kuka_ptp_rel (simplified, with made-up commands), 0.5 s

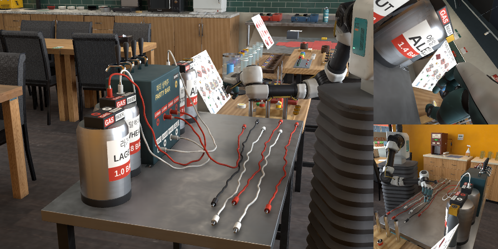R joints -7 35 102 -33 -83 61, 361 -559 150, -10 -58 -81, 53 -72 45, 11, tips 15 28 124, 15 66 125, 6 43 74, -10 40 66, -21 39 59. Torso joints 360. Base. Camera 725 1386 630, -9 -95 -30, -100 9 0

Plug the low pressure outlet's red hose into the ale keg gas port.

PTP_REL {A1 -12.01, A2 0.03, A3 3.52, A4 4.09, A5 10.37, A6 -21.71}
GRIP(11.6)
